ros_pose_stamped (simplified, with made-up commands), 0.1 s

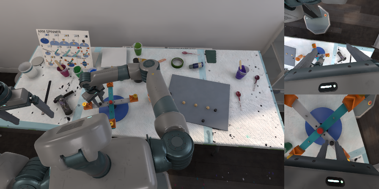R 537 103 105, 0 0 -100, -62 78 0, 30. L 303 277 484, 0 0 -100, 0 100 0, 128. Base. Camera -55 -139 1098, 51 -3 -86, -18 -98 -7
right_pose: {position: {x: 0.5366, y: 0.1034, z: 0.1050}, orientation: {x: 0.330, y: -0.944, z: -0.001, w: 0.000}}
right_gripper: {position: 0.0300}
left_pose: {position: {x: 0.3027, y: 0.2770, z: 0.4844}, orientation: {x: 0.000, y: -1.000, z: 0.000, w: 0.001}}
left_gripper: {position: 0.1280}
base: {forward: 0.0000, left: 0.0000, turn_left: 0.000}

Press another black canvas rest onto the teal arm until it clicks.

right_pose: {position: {x: 0.5361, y: 0.1027, z: 0.1189}, orientation: {x: 0.330, y: -0.944, z: 0.000, w: 0.000}}
left_pose: {position: {x: 0.3027, y: 0.2770, z: 0.4844}, orientation: {x: 0.000, y: -1.000, z: 0.000, w: 0.000}}
base: {forward: 0.0000, left: 0.0001, turn_left: 0.000}
